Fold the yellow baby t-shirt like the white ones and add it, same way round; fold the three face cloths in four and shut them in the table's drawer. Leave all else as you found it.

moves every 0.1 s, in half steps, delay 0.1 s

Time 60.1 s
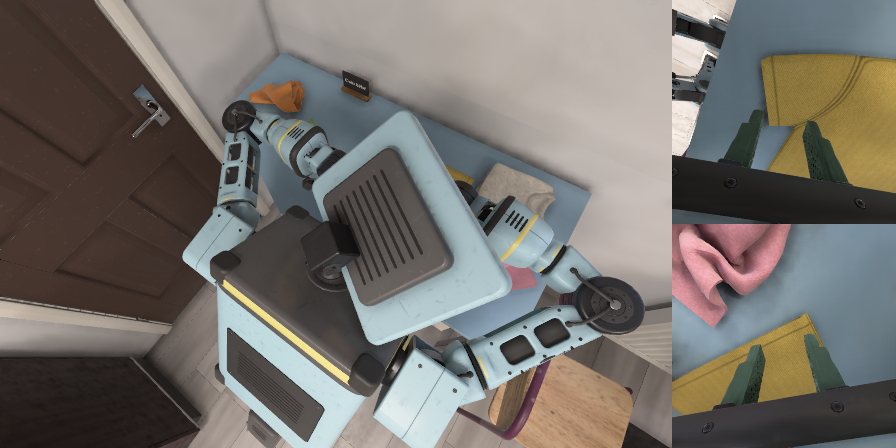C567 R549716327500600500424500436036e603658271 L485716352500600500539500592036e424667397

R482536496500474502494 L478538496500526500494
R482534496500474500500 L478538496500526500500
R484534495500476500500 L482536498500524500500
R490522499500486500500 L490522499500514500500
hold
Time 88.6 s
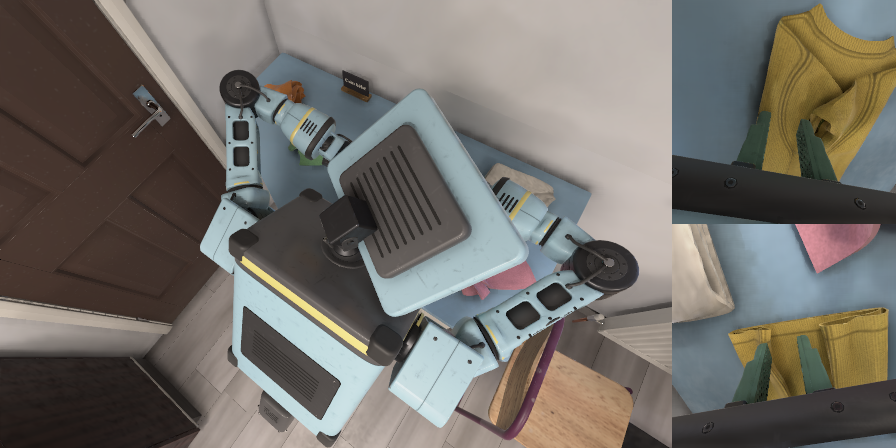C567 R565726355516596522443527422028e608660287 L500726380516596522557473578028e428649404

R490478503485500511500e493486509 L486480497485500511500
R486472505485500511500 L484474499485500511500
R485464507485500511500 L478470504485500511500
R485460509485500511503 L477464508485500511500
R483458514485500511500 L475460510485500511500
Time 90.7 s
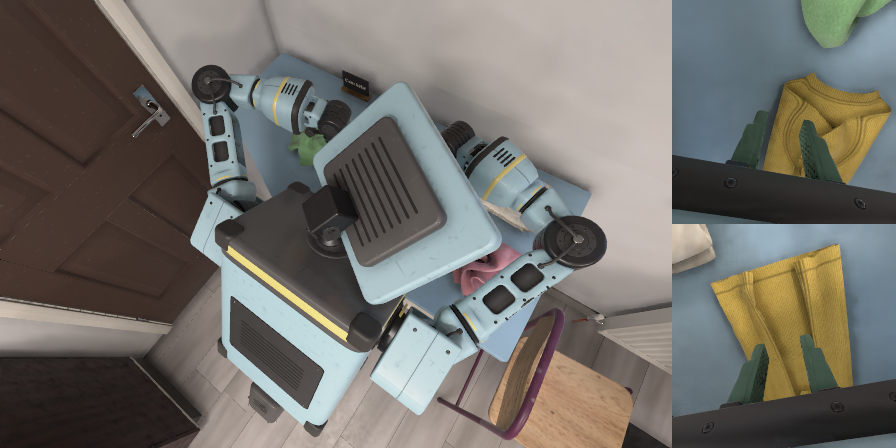C567 R551711364500600500441500420034e595655299 L484713387500600500560500580034e412647407

B500526497
B500520498
B500512499
hold
hold
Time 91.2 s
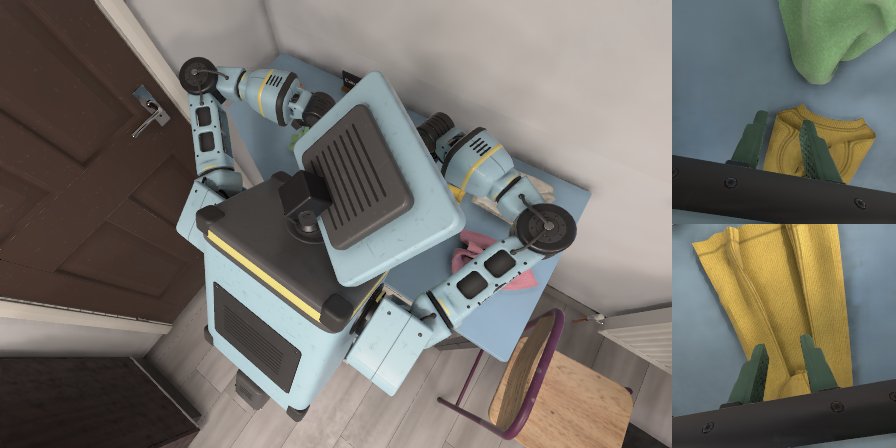C567 R542711370500600500440500420034e585655305 L475713394500600500560500580034e403647415

R478500498504514500500 L516500517500486500500 B500500500
R450500500510528497500 L527500536498470500500
R436500506512534497500 L530502544498464498500
R438502503510534497500 L532502539498464498497
R444504501510534497500 L531502535498466498497
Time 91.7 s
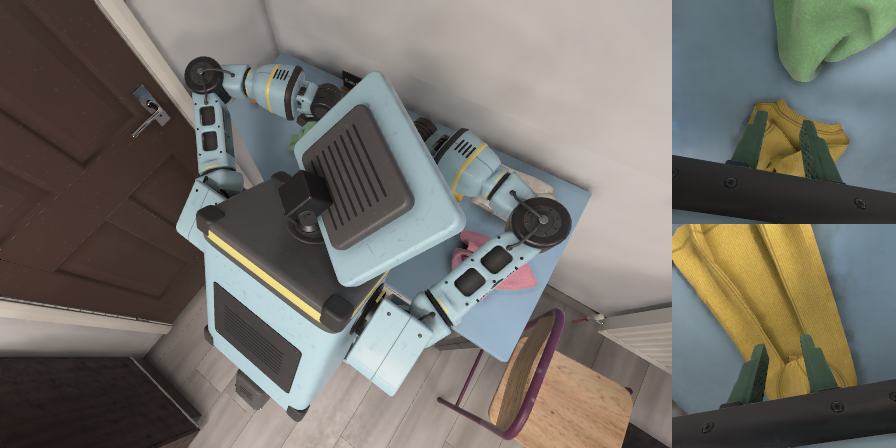C567 R533711370502600506425506434034e583653308 L481713401501600499542501591034e405647416

R444504503510534497500e472480527 L529502536498466500500e522494500
R444502507510534497500 L527504534500464500500
R447502509512534497497 L529504532500464498500
R451506508512534499500 L527504528498466498500
R451506510510534499500 L526504526498466498500
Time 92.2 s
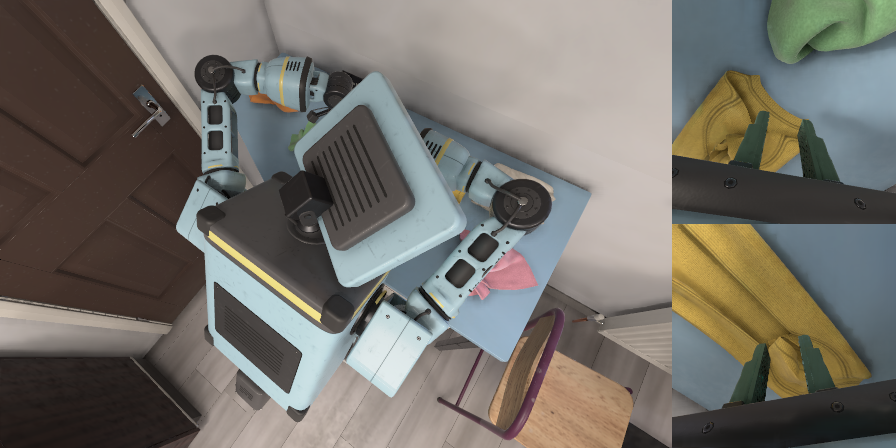C567 R518712372509599514409514461031e575649316 L489714410501600498511502599031e411647416

R453504512510534497500 L524506524500466498500
R457504512510532497500 L520506522500468498500
R475504508508520497500e480516524 L513504513500480500500
R492502503502506500500e503540514 L506500503500492500500
Re513560511 L502500500
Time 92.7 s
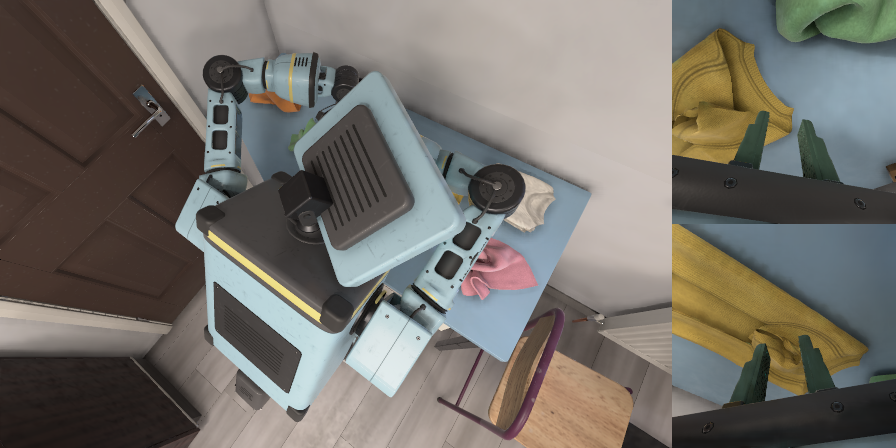C567 R508714374515597519403518487031e565648324 L494715415503600497486503599031e416648417

Re511566511
Re507564509 Le500500500
Re503564510
R490502505504508498500 L504500504500492500500
R475506510508522497500 L513504509498478500500e512498499
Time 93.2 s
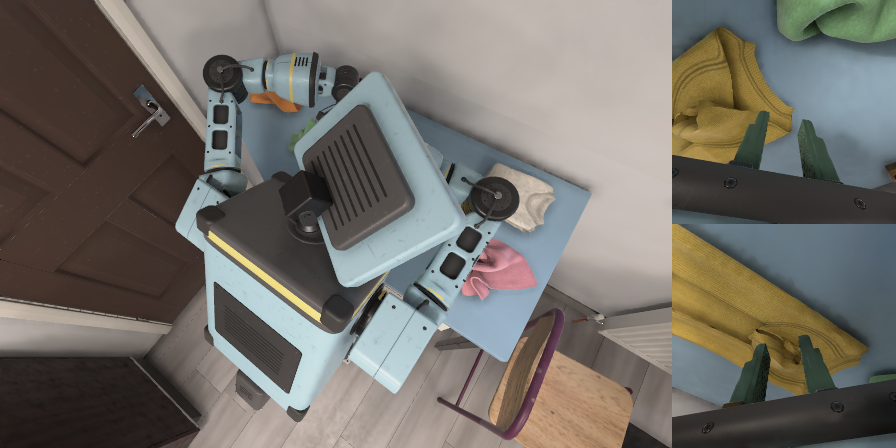C567 R508714374514597519402517487031e568664327 L494715415503600498485503599031e416648417

R463508517510530497500 L517506513498468498500e514498499
R462508521510534497500 L517508513498466498500e516498499
R464508525512534499500 L517510513498466500500e516498499
R466512525512532501500 L517512509498466500500
R466518525514532505500 L518514504498464500500
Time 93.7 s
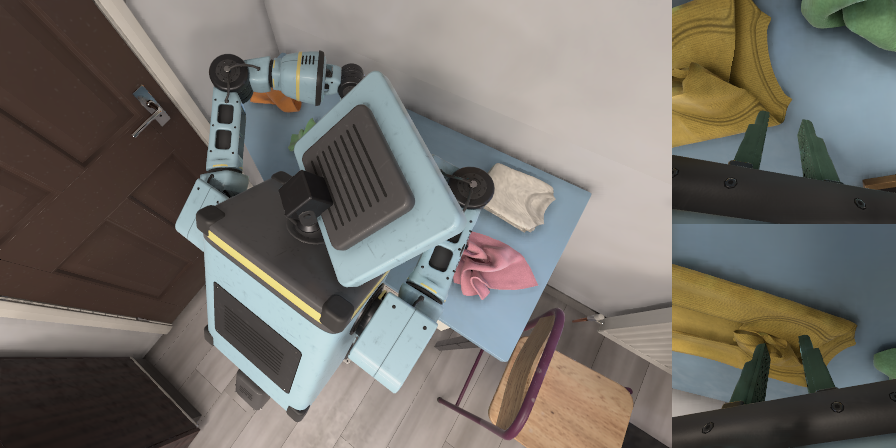C567 R499716380522595523403519517031e558665334 L498717418504600497457505590031e420648416

R464522527514532505500 L520518500498464500500
R466524527514530505500 L522522498500466500500
R468526525514530505500 L522524498500466500500
R468530525517532507500e463514515 L524526494498466500500e528500496
R468532525516532505500e459524516 L523528492498466500500e530502495
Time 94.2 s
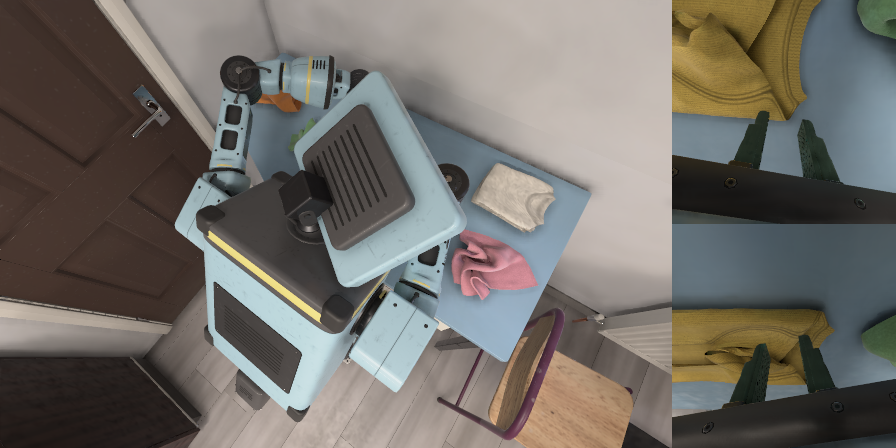C567 R490722387526593527412511547031e547670339 L504722418504600497430505571031e426649416

R476524520512524503500e471530511 L517522492498474500500
R487512509
L502502498500496500500
hold
hold
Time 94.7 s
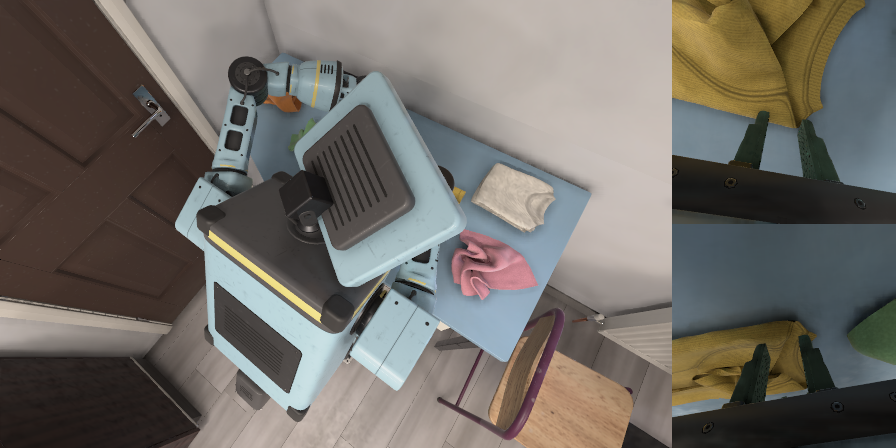C567 R485726390528591530420505559031e540674342 L507726417504600497419505559031e431650416

hold
R502506502498500502500 L500506500
R504510502 L502512500
R506512501498502502500 L502514498
R506512501496500502500 L502514498
R506512501 L500514498
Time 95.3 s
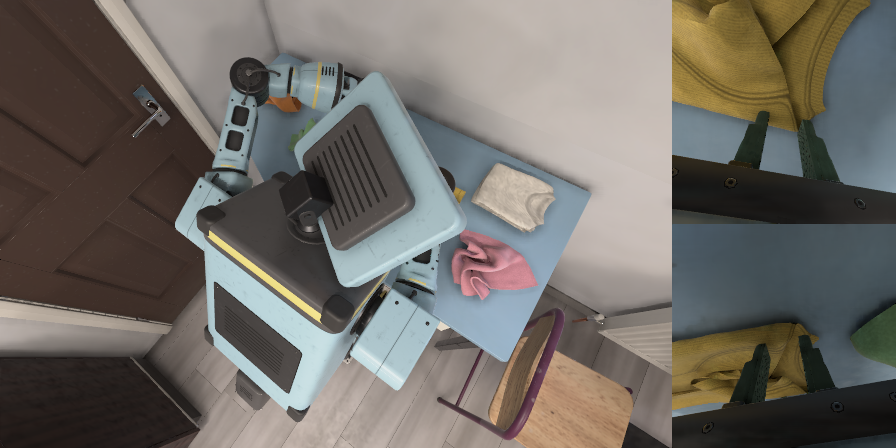C567 R486728390527592529420505559031e541675342 L507728417504600497419505559031e431651416

R506512501498500502500 L500514500
L500510500500500500497
L502504500500500500509
hold
hold
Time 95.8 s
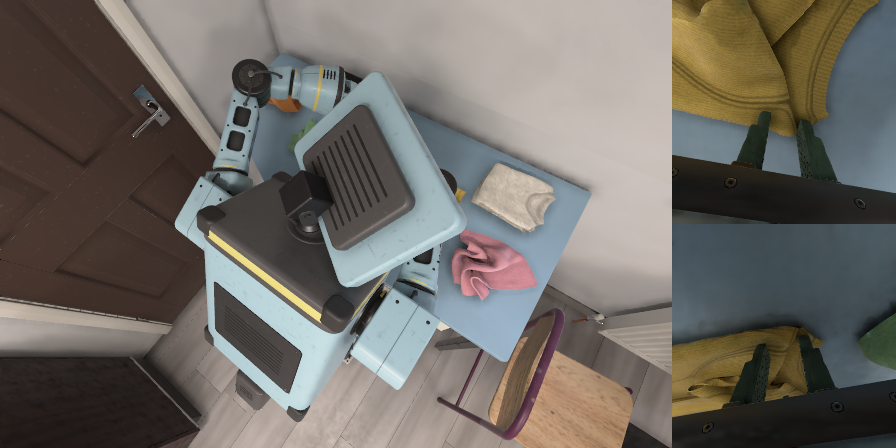C567 R487730391526593527420505559031e542677341 L507731416504600497419505559030e432652416

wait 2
R500502500
R500504502 L500504500
R502506502 L500506500
R502506502500500500497 L500508500
R502506502500500500509 L500508500
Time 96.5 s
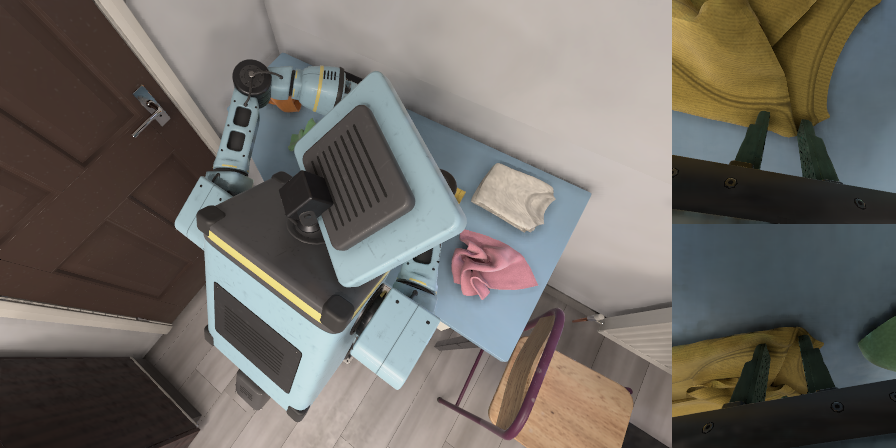C567 R487731391526593527420505559031e542677341 L507732416504600497419505559030e432653416

L500508500
R500504500 L500506500
R502506500 L500508500
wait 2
R502506502498500500496 L498506500500500500496
R502506500 L500506500
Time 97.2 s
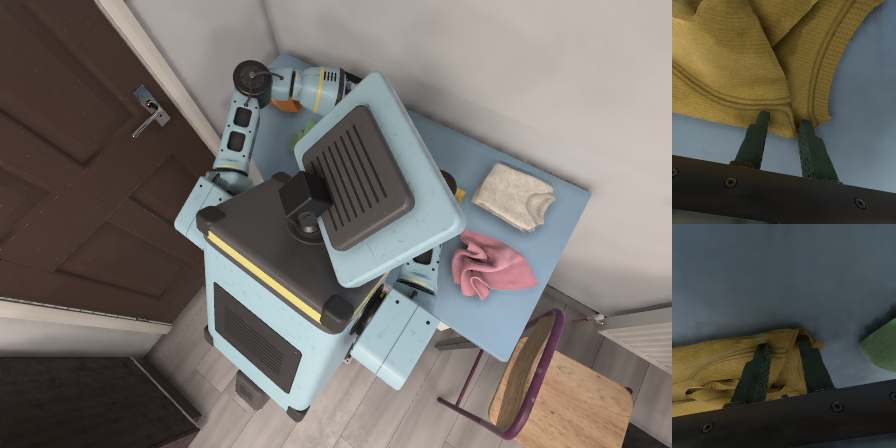C567 R488731391526593528420505559030e543678341 L507733416504600497419505559030e432653416

R502504500500500500496 L502508498500500500496
R504506500
R504506500500500500496 L502506498498502502496
R504506498
R504506498500500500496 L502508498498500500496
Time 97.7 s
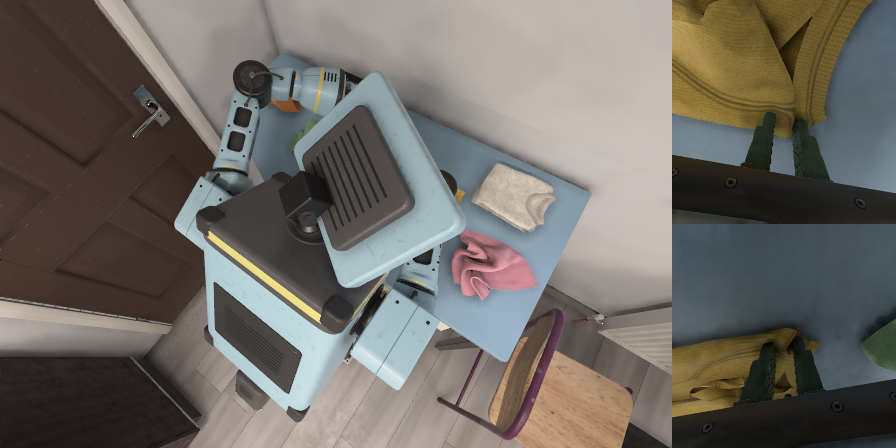C567 R488731391526593527420505559018e543678341 L508733416504600497420505559019e432653416

L502508498500500500500
R502506500500500500497 L502506498500500500497
L502508498
R502506500498500502497 L502508500500500500496
hold
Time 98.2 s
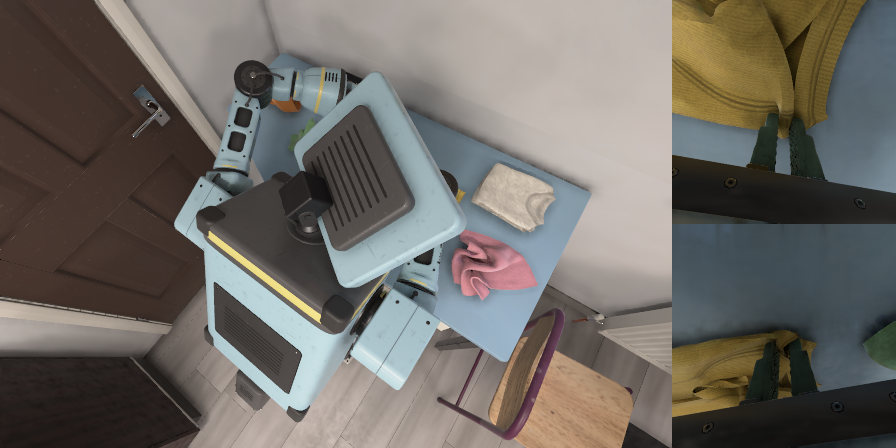C567 R489731390526592528419505559012e543678341 L508733415505600497419505559013e433653416

R502506500500500500497 L500506500498500502497
hold
R502506500 L500508500500502500497
hold
R502508500498500500497
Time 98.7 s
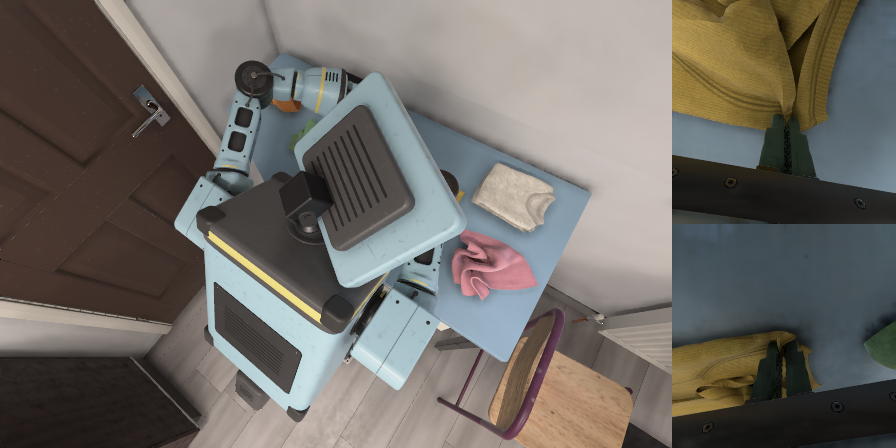C567 R489731390526592528419505559006e544678341 L509733415505600497420505559003e433653416

hold
R502506500
L500508500500500502506
hold
R502506500500502502506
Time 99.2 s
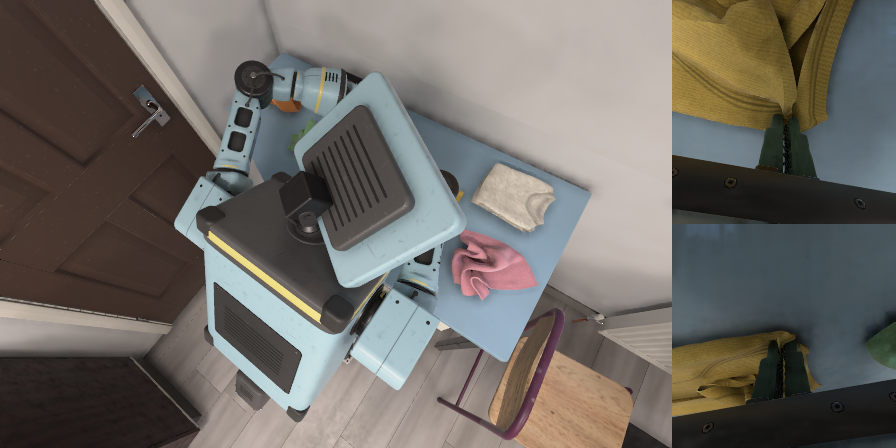C567 R489731390526592528419505559004e544678341 L509733415504600497420505559003e433653416

hold
R502506502498500500500
hold
hold
R502506500
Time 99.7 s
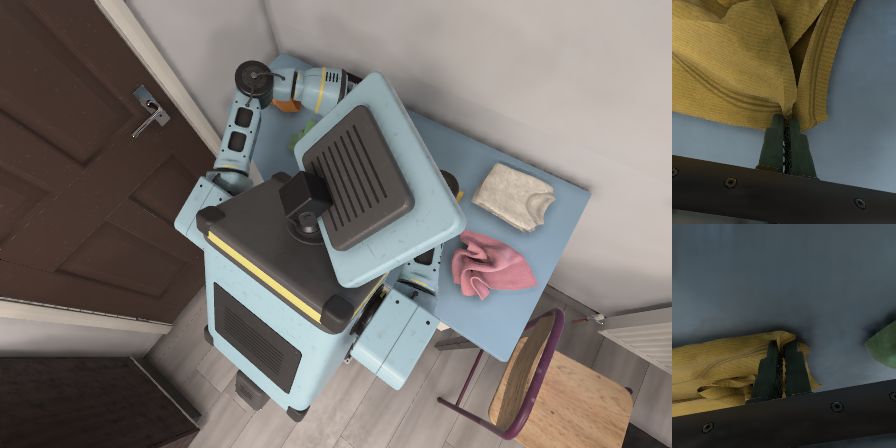C567 R489731390526593527420505559005e544678341 L509733415504600497420505559003e433653416

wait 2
R502498500500500502500 L500498498500500502500
R504488498502500504500 L502488498502500504500
R504480496503500506500 L504480498503500506500
R504478496503500506500 L506476497503500506500
R504478496504500504500 L504476496502500504500
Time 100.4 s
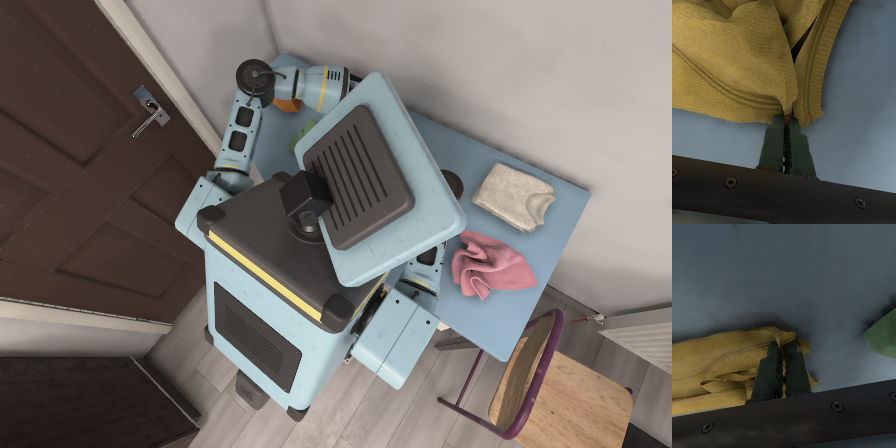C567 R489728390523593529419502559005e546677340 L509730415501600499419502559003e435652415

R506478495504500504500 L506476495504500504500
R506476495502500504500 L506476495505502506500
R507476493503500506500 L508476495503502506500
R507476493505500506500 L508476495503500506500
R507476493505500508500 L507474493505500508500
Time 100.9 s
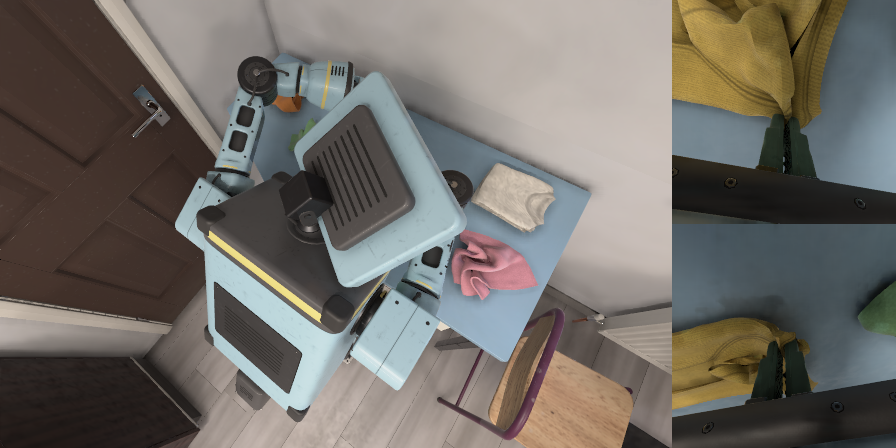C567 R491722388519593532420496559005e550675338 L511723414497600501420497560003e438648413

R507476493505500508500 L507474493507500507500e523476484
R509476491505500508500 L509476493507500507500
R511476491505500508500 L511476493507500507500
R513476491505500508500 L511476491505500508500
R513474491505500508500e525490486 L513472491505500508500
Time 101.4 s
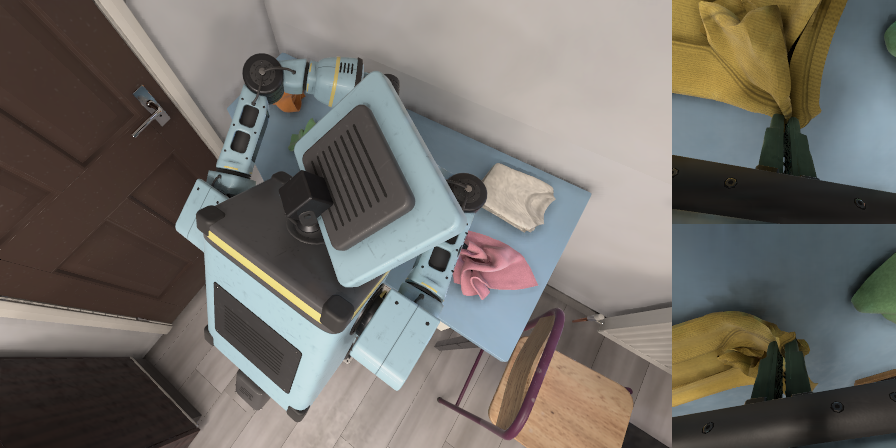C567 R494715386513592537420488559005e556674335 L513716412490599507420488559003e443644410

R513474489505500508500e527488484 L515472489507500507500
R515474489507502507500 L515474489507500507500
R515474489507500507500 L517474488507500507500
R517476486505500508500 L517474486505500508500
R517476488505500506500 L517474486505500508500
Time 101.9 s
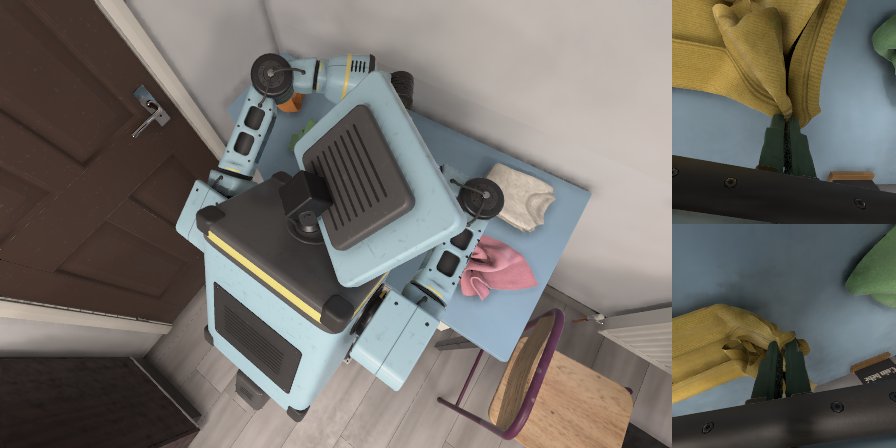C567 R498708383506591542421479558005e563672331 L517709409483598512422479558003e450640405

R509486491502500504500 L511486491
R502494498 L504496498
hold
hold
hold
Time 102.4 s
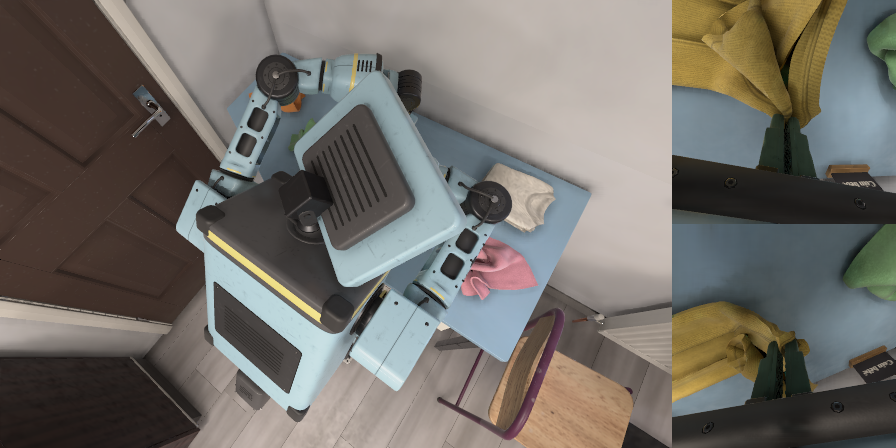C567 R499706382504590543422476558005e567671328 L519706408480597514422476558003e454639402

hold
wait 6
B500499500
B500495500
B500490500
B500484500
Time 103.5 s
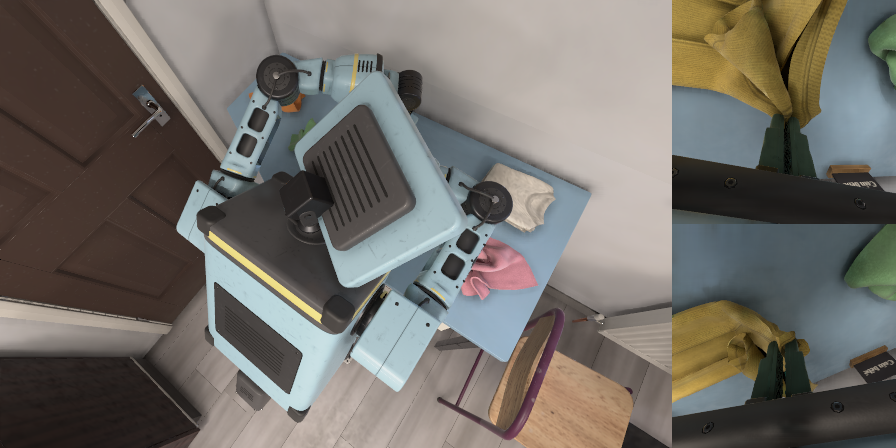C567 R500706381504590543422476558005e567671328 L520706407481597514422476558003e455639402

B500479500
R502500498 B500475500
B500471500
B500468500
B500466500
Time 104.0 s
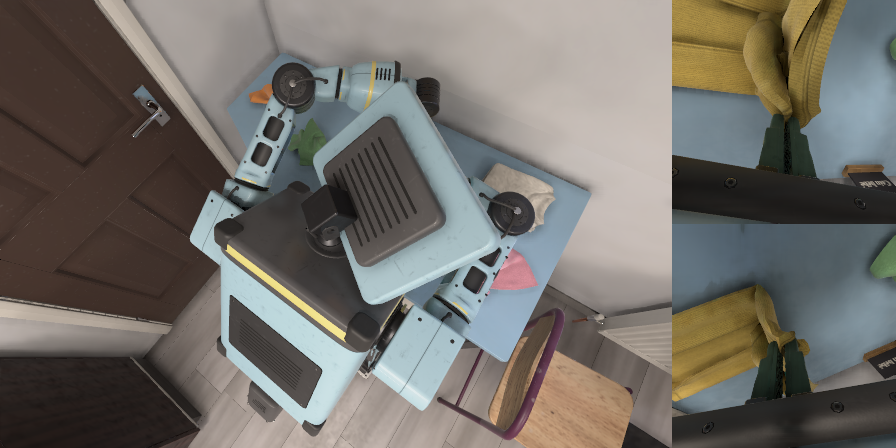C567 R511706373504590543422476558005e577671321 L530706399481597514422476558003e464639395

B500465500
B500464500
B500463500
B500464500
B500466500
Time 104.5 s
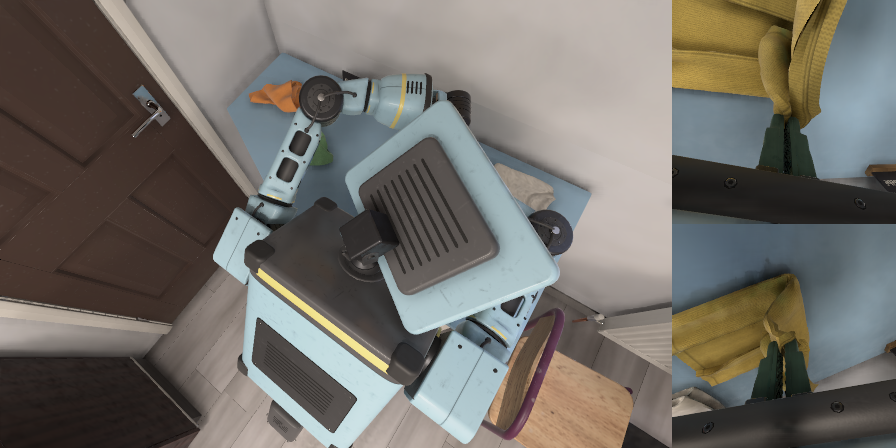C567 R527706362504590543422476558005e592671310 L546706387480597514422476558003e480639383

B500469500
B500472500
B500476500
B500480500
B500485500
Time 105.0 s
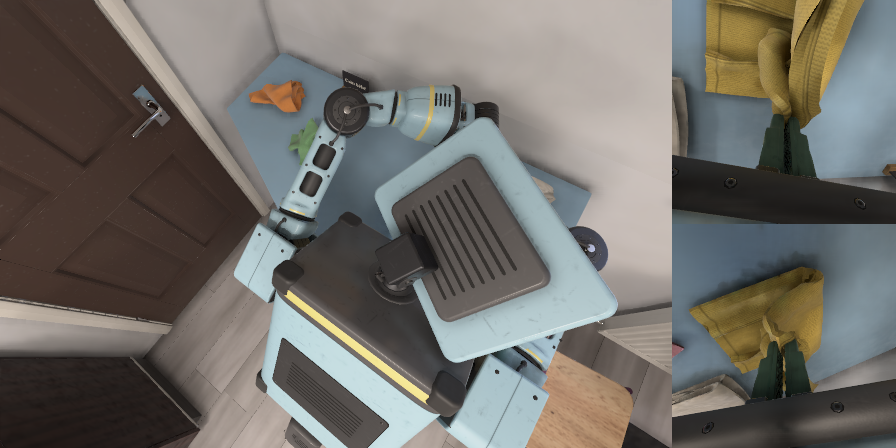C567 R539706352504590543422476558005e605671300 L559706378480597514422476558003e493639373

B500490501
hold
hold
hold
hold
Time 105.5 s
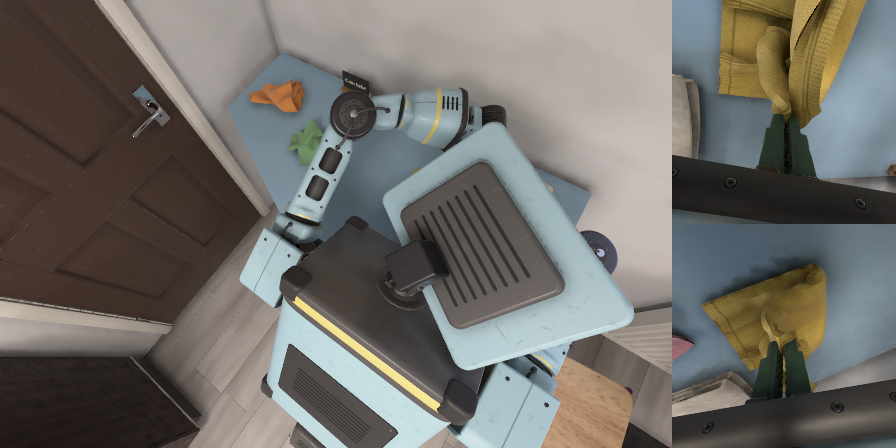C567 R541706351504590543422476558005e609671297 L561706376480597514422476558003e496639371

hold
hold
Le496506504
Le497518510
Le497526514
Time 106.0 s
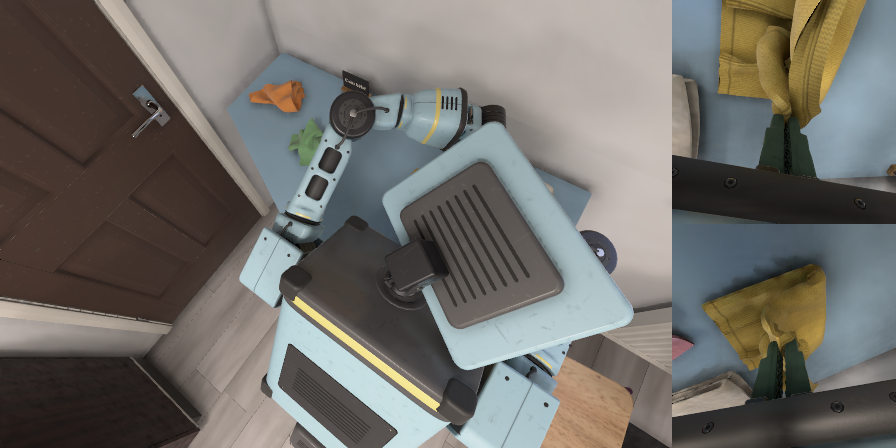C567 R541706351504590543422476558005e609671297 L561706376480597514422476558003e496639371

R502504498502500502500 L502504500502500502500
R507512493505500506500 L508512495505500506500e520516496
R511520489507500509500 L513518489507500509500
R513522487509500511500 L515522489509500511500
R513522487509500513500 L513522491511500511500
